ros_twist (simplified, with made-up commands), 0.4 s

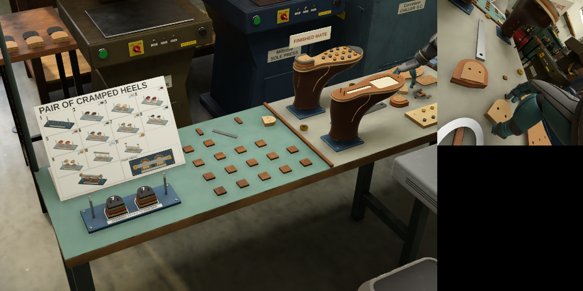R 568 -196 31, 0 0 -100, 62 79 0, 56, tips 13 5 105, 18 74 106, 3 73 105. Base. Camera -856 1281 1133, 74 -34 -59, -43 -90 -2

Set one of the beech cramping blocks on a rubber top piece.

twist: {linear: {x: 0.001, y: -0.001, z: -0.031}, angular: {x: 0.00, y: 0.00, z: 0.00}}
gripper: {position: 0.053}
thumb: {thumb_x: 0.000, thumb_y: -0.004, thumb_z: 0.000}
index: {index_x: 0.000, index_y: -0.002, index_z: 0.000}
middle: {middle_x: 0.000, middle_y: 0.000, middle_z: 0.000}
cmd_vel: {linear: {x: 0.000, y: 0.000}, angular: {z: 0.000}}
